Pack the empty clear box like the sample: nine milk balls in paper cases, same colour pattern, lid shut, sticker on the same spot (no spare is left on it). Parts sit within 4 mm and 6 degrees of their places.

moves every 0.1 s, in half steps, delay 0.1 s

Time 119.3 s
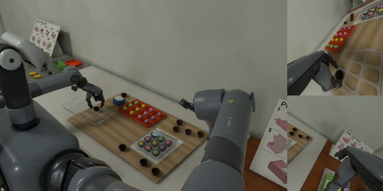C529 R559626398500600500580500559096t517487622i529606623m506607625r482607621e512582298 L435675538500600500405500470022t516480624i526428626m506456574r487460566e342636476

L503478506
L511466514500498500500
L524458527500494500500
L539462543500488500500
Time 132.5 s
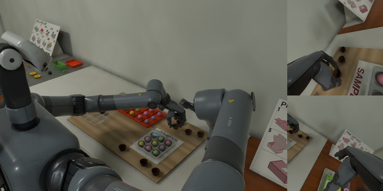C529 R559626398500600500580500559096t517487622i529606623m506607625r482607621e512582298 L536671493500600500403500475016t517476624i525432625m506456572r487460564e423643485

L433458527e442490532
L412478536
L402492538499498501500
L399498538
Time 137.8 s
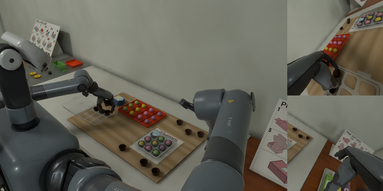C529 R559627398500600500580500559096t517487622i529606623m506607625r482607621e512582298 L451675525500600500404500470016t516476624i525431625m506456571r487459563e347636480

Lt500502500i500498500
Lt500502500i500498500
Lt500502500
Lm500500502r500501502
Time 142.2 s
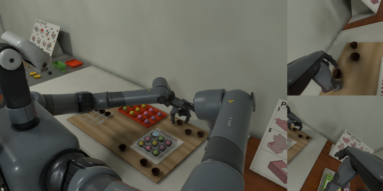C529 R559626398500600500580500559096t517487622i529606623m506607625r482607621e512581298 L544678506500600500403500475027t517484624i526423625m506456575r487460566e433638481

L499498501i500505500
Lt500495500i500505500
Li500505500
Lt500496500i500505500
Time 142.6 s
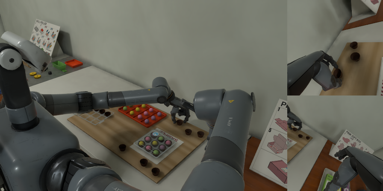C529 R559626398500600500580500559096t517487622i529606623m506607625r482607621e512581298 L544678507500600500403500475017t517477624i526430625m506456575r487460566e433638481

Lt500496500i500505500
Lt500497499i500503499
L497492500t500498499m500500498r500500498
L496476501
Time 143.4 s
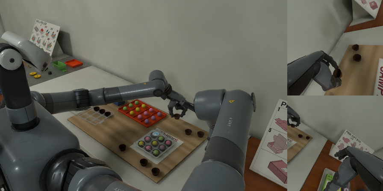C529 R559627397500600500580500559096t517487622i529606623m506607625r482607621e512581298 L537667508500600500403500475016t517476623i525432625m506456571r487460563e426637487

L399488521
L394498521
L394500521499498501500
R500500500 L394500521
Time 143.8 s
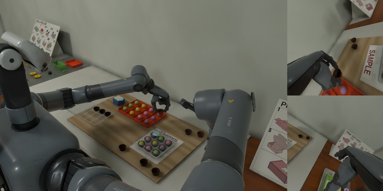C529 R559626398500600500580500559096t517487622i529606623m506607625r482607621e512582298 L514665513500600501403500474016t517476623i525432625m506456571r487460563e404641493

L394500521
L395502522
L395502522499498501500
L394502521
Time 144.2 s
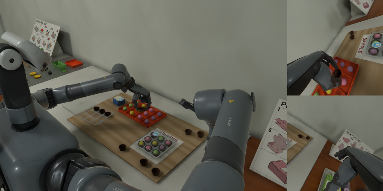C529 R559627398500600500580500559096t517487622i529606623m506607625r482607621e512582298 L491665517500600501404500473016t517476623i525432625m506456571r487460563e383641493

L392500522
L392500522e398468480
L392500522497498500500
L394500523
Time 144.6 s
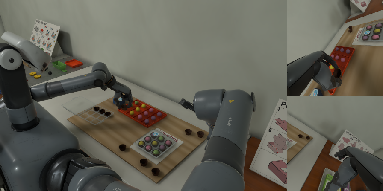C529 R559626398500600500580500559096t517487622i529606623m506607625r482607621e512581298 L468665522500600500404500472016t517476623i525432625m506456571r487460563e360635489

L395502522500498500500
L394502521
L394502521e432484452
L395506522499498501500e444504449
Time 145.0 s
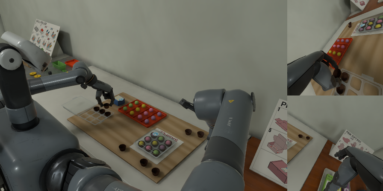C529 R559626398500600500580500559096t517487622i529606623m506607625r482607621e512581298 L445665527501600501404501472016t517476623i525432625m506456571r487460563e343629479

L407514519
L431520515
L456518510
R501500499 L477510506
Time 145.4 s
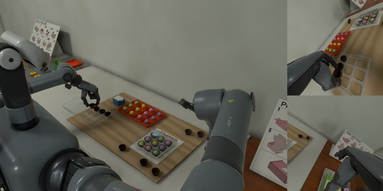C529 R559626398500600500580500559096t517487622i529606623m506607625r482607621e512581298 L429669530501600500404501471016t517476623i525432625m506456571r487460563e335632470

L492506503
L497502500
hold
R499500501 L499500501500498500500
hold
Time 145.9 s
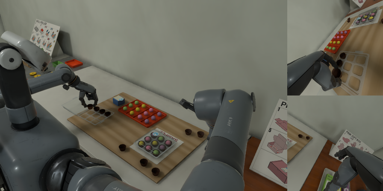C529 R559626398500600500580500559096t517487622i529606623m506607625r482607621e512581298 L428669530500600500404500471016t517476623i525432625m506456571r487460563e335632470

hold
hold
L497514497
L499528496
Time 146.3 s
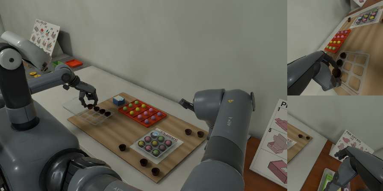C529 R559627398500600500580500559096t517487622i529606623m506607625r482607621e512581298 L428671530500600500405500470016t517476623i525432625m506456571r487460563e335633469

L499526496
L499516499
L500508500t502497500
hold
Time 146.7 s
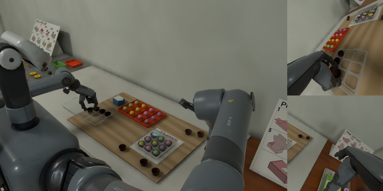C529 R559626398500600500580500559096t517487622i529606623m506607625r482607621e512581298 L428675530500600500405500470015t517476624i525432625m506456571r487460563e334634468

hold
hold
R501500499 L500500500t500499500i500501500
Lt499500500i500501500
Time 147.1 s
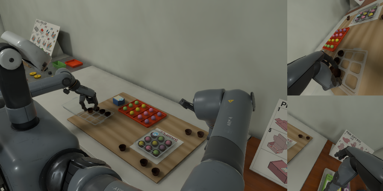C529 R559627398500600500580500559096t517487622i529606623m506607625r482607621e512581298 L428675530500600500405500470016t518476624i525432625m506456571r487460563e335634469

Lt500501500i500499500
Lt500502500i500498500
Lt500502500i500498500
hold
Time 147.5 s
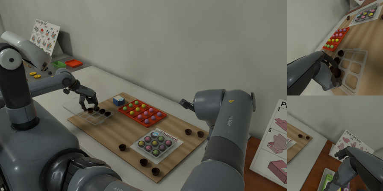C529 R559627398500600500580500559096t517487622i529606623m506607625r482607621e512581298 L428675530500600500405500470018t518478624i526430625m506456571r487460563e335634469

Lt500502500i500499500m500500502r500500501
Lr500500502
L503492497t499501500i500499500m500500503r500500503
L506476494
L516464482
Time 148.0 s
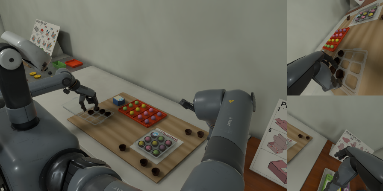C529 R559627398500600500580500559096t517487622i529606623m506607625r482607621e512581298 L428674530500600500405500470021t517479624i526429625m506457574r487460566e335633469

L530458462
L544466445500502500500
L557482430500506500500e506482514
L563494421500510500500
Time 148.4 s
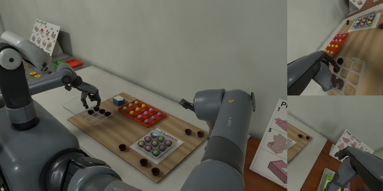C529 R559627398500600500580500559096t517487622i529606623m506607625r482607621e512581298 L436666520500600500404500471021t517480624i526428625m506457574r487460566e335630471

L565498418500514500500
L565500418499516499500
L565500418499516499500
R499500501 L563500418500516500500
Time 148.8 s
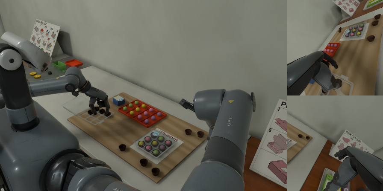C529 R559627398500600500580500559096t517487622i529606623m506607625r482607621e512582298 L450666502500600500402500481021t517480624i526428625m506456575r487460566e340627477

L564500417500516500500
L564500420499516499500
L563500424499516499500e559546531
L561500423499514499500e579602515
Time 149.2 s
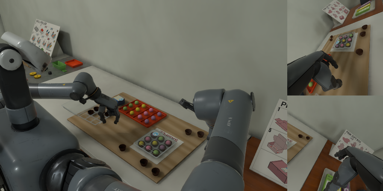C529 R559627398500600500580500559096t517487622i529606623m506607625r482607621e512582298 L463666484499600500400499493021t517480624i526428625m506456575r487460566e352631485

L563500421499516499500e590608506
R501500499 L565500418499516499500e596568512
L567500417500516500500e595536516
L565500415500516500500
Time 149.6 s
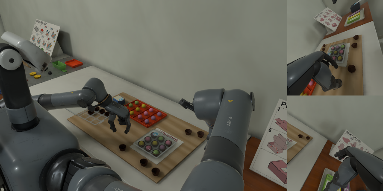C529 R559627398500600500580500559096t517487622i529606623m506607625r482607621e512582298 L477666467499600500400499505021t517480624i526428625m506456575r487460566e373647488

L564498417500516500500
L563502418499516499500
L561510420499516499500
L557516427499514499500
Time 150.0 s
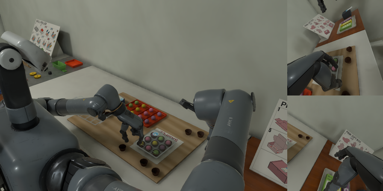C529 R559627398500600500580500559096t517487622i529606623m506607625r482607621e512581298 L491667448499600500401499517021t517480624i526428625m506456575r487460566e394651488

L543520444499514499500
L527520465500512497500
L514514483501508499500
L506506494
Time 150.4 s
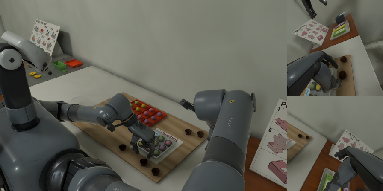C529 R559627398500600500580500559096t517487622i529606623m506607625r482607621e512581298 L500671437499600500404499526021t517480624i526428625m506456575r487460566e403653486

R499500501
hold
L500500500
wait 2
R500500497 L493510499t500501500i500499500
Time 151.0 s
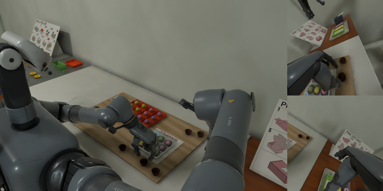C529 R559627398500600500580500559096t517487622i529606623m506607625r482607621e512581298 L500671437500600501404499527021t517480624i526428625m506456575r487460566e403654485

L486520500t500506500i500494500
L487524501
R499498501 L493524501t500504500
L497518500
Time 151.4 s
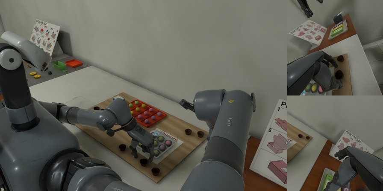C529 R559627397500600500580500559096t517487622i529606623m506607625r482607621e512581298 L498675437500600501404500527028t517484624i526423625m506456575r487460566e399655485

L500512500
L500506500
hold
hold
